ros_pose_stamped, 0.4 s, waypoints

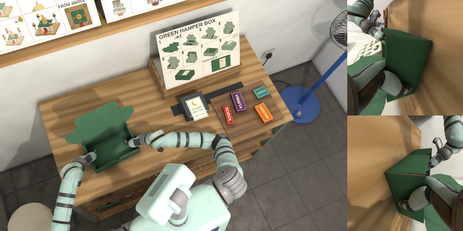R 513 -20 26, 64 -6 -77, 3 100 -5, 3, tips 9 30 103, 16 46 103, 2 46 104. L 536 197 29, 62 4 -78, -5 100 1, 3, tips 9 -29 103, 17 -44 103, 5 -45 106. Base. Camera -23 136 1604, 32 -23 -92, -46 -88 6
right_pose: {position: {x: 0.5133, y: -0.0195, z: 0.0258}, orientation: {x: 0.006, y: 0.941, z: -0.031, w: 0.338}}
right_gripper: {position: 0.0032}
right_thumb: {thumb_x: 0.0089, thumb_y: 0.0301, thumb_z: 0.1034}
right_index: {index_x: 0.0162, index_y: 0.0455, index_z: 0.1029}
right_middle: {middle_x: 0.0018, middle_y: 0.0463, middle_z: 0.1040}
left_pose: {position: {x: 0.5360, y: 0.1965, z: 0.0286}, orientation: {x: -0.023, y: 0.943, z: 0.014, w: 0.331}}
left_gripper: {position: 0.0030}
left_thumb: {thumb_x: 0.0093, thumb_y: -0.0288, thumb_z: 0.1034}
left_index: {index_x: 0.0167, index_y: -0.0442, index_z: 0.1031}
left_middle: {middle_x: 0.0054, middle_y: -0.0446, middle_z: 0.1057}
base: {forward: 0.0000, left: 0.0000, turn_left: 0.000}

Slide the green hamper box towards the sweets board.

right_pose: {position: {x: 0.5071, y: -0.0201, z: 0.0243}, orientation: {x: 0.017, y: 0.939, z: -0.036, w: 0.342}}
right_gripper: {position: 0.0000}
right_thumb: {thumb_x: 0.0187, thumb_y: 0.0662, thumb_z: 0.0822}
right_index: {index_x: 0.0169, index_y: 0.0275, index_z: 0.0930}
right_middle: {middle_x: 0.0042, middle_y: 0.0355, middle_z: 0.0979}
left_pose: {position: {x: 0.5361, y: 0.1961, z: 0.0275}, orientation: {x: -0.007, y: 0.944, z: 0.007, w: 0.331}}
left_gripper: {position: 0.0000}
left_thumb: {thumb_x: 0.0159, thumb_y: -0.0583, thumb_z: 0.0894}
left_index: {index_x: 0.0166, index_y: -0.0303, index_z: 0.0961}
left_middle: {middle_x: 0.0042, middle_y: -0.0322, middle_z: 0.0987}
base: {forward: 0.0000, left: -0.0002, turn_left: 0.000}
